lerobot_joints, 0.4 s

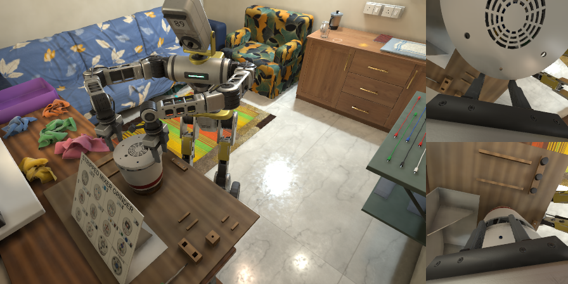R joints 94 51 -86 95 -88 98 -40, 470 -262 235, 0 -2 -100, -100 10 -1, 50. L joints 100 -1 -95 62 -79 91 147, 490 -47 235, 0 3 -100, -100 10 1, 51. Torso joints 399. Base. Camera 1123 347 927, -72 -20 -67, -24 97 -3
{"right_j1.pos": 93.9, "right_j2.pos": 51.3, "right_j3.pos": -85.7, "right_j4.pos": 95.5, "right_j5.pos": -88.0, "right_j6.pos": 97.8, "right_j7.pos": -40.2, "right_grip.pos": 46, "left_j1.pos": 99.8, "left_j2.pos": -1.3, "left_j3.pos": -95.4, "left_j4.pos": 62.2, "left_j5.pos": -79.1, "left_j6.pos": 91.1, "left_j7.pos": 147.3, "left_grip.pos": 46, "t1.pos": 398.8, "forward.pos": 0.0, "left.pos": 0.0, "turn_left.pos": 0.0}

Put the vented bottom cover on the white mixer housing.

{"right_j1.pos": 92.0, "right_j2.pos": 52.9, "right_j3.pos": -85.9, "right_j4.pos": 96.5, "right_j5.pos": -88.4, "right_j6.pos": 95.5, "right_j7.pos": -41.2, "right_grip.pos": 45, "left_j1.pos": 98.2, "left_j2.pos": -3.4, "left_j3.pos": -95.7, "left_j4.pos": 61.1, "left_j5.pos": -79.6, "left_j6.pos": 88.5, "left_j7.pos": 148.7, "left_grip.pos": 46, "t1.pos": 398.9, "forward.pos": 0.0, "left.pos": 0.1, "turn_left.pos": 0.0}
